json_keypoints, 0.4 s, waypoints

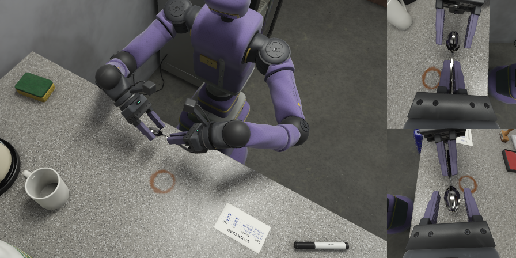R 450 -3 1006, 13 85 -52, 94 5 33, 42. L 447 51 1006, 24 -81 -54, -94 -6 -33, 6. Camera 803 267 1786, -45 -21 -87, -50 86 6
{"right": {"points": [434.1, -105.0, 1067.8, 420.7, -5.2, 995.7, 479.1, -1.8, 1016.1]}, "left": {"points": [417.7, 148.1, 1071.2, 434.6, 50.5, 1002.2, 458.9, 52.1, 1010.7]}}

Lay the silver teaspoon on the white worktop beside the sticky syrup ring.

{"right": {"points": [435.1, -107.3, 1067.1, 423.1, -7.4, 995.4, 478.7, -4.1, 1014.9]}, "left": {"points": [417.8, 148.3, 1071.2, 434.0, 50.7, 1002.0, 459.6, 52.4, 1010.9]}}
